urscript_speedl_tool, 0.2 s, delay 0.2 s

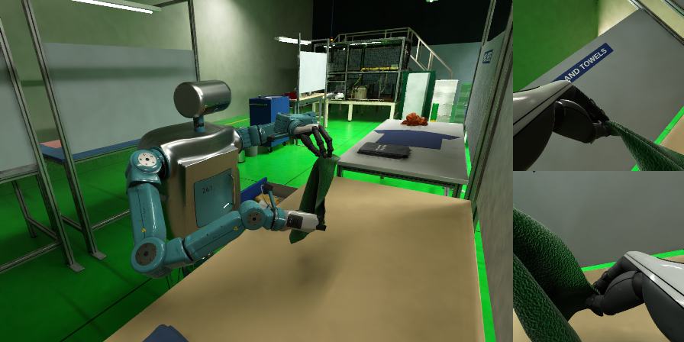R 173 432 735, 58 45 68, 78 -6 -62, 0, tips 16 36 125, 21 51 126, 3 49 126. L 197 245 807, 39 71 -59, -40 70 59, 1, tips 15 -38 125, 21 -54 127, 3 -55 128. Base. Camera 1435, -1 34 94, 100 3 0

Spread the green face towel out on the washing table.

speedl(in_tool([-0.026, -0.047, -0.101, -0.11, -0.52, -0.17]), a=5) # right
rq_move(255) # right
set_thumb([0.000, 0.000, 0.000]) # right
set_index([0.000, 0.000, 0.000]) # right
set_middle([0.000, 0.000, 0.000]) # right
speedl(in_tool([0.006, 0.059, 0.004, -0.18, -0.03, -0.07]), a=5) # left
rq_move(255) # left
set_thumb([0.000, 0.000, 0.000]) # left
set_index([0.000, 0.000, 0.000]) # left
set_middle([0.000, 0.000, 0.000]) # left
set_base([0.000, 0.000, 0.00])
